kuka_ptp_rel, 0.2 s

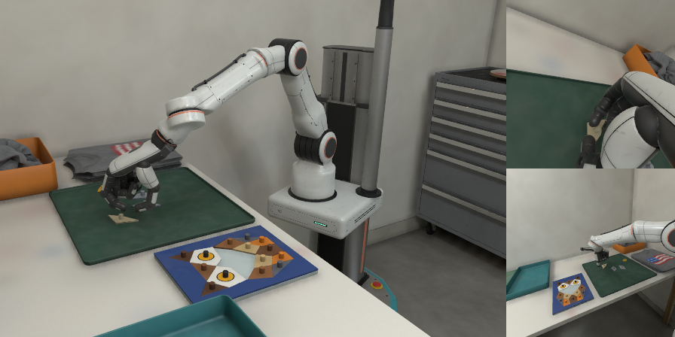R joints 3 24 85 -58 63 59, 735 -140 44, 2 -3 -100, 52 -86 4, 6, tips 24 47 154, 25 87 157, 9 61 105, -14 57 94, -30 56 85. Torso joints 299. Base. Camera 1448 772 575, -75 -56 -35, -60 80 1

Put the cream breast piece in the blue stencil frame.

PTP_REL {A1 2.51, A2 1.40, A3 -0.72, A4 -0.94, A5 0.78, A6 1.97}
GRIP(5.8)
